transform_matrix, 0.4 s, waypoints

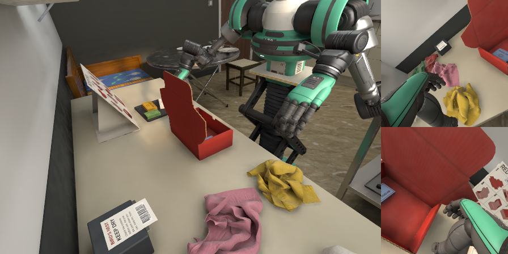R 475 -149 928, -13 0 -99, 99 -4 -13, 72, tips 15 3 125, 21 90 126, 4 90 126, -12 91 122, -27 89 109. L 392 320 993, 0 -1 -100, -100 5 0, 78, tips 15 0 124, 21 -93 125, 4 -93 125, -13 -94 121, -27 -95 107. Base. Camera 857 562 1298, -42 -73 -54, -84 54 -8
right matrix: 0.045 0.990 -0.131 0.475 0.999 -0.045 0.003 -0.149 -0.002 -0.131 -0.991 0.928; gripper: 0.072; thumb: 0.015 0.003 0.125; index: 0.021 0.090 0.126; middle: 0.004 0.090 0.126; ring: -0.012 0.091 0.122; little: -0.027 0.089 0.109
left matrix: -0.052 -0.999 0.004 0.392 -0.999 0.052 -0.007 0.320 0.007 -0.005 -1.000 0.993; gripper: 0.078; thumb: 0.015 0.000 0.124; index: 0.021 -0.093 0.125; middle: 0.004 -0.093 0.125; ring: -0.013 -0.094 0.121; little: -0.027 -0.095 0.107
base: 0.000 0.000 0.000

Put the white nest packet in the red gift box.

right matrix: 0.203 0.976 -0.082 0.464 0.979 -0.203 0.010 -0.307 -0.007 -0.082 -0.997 0.917; thumb: 0.015 0.003 0.124; index: 0.021 0.091 0.126; middle: 0.004 0.091 0.126; little: -0.028 0.092 0.108
left matrix: -0.052 -0.999 0.004 0.392 -0.999 0.052 -0.006 0.319 0.006 -0.005 -1.000 0.993; thumb: 0.015 -0.001 0.124; index: 0.021 -0.094 0.125; middle: 0.004 -0.094 0.125; ring: -0.012 -0.094 0.121
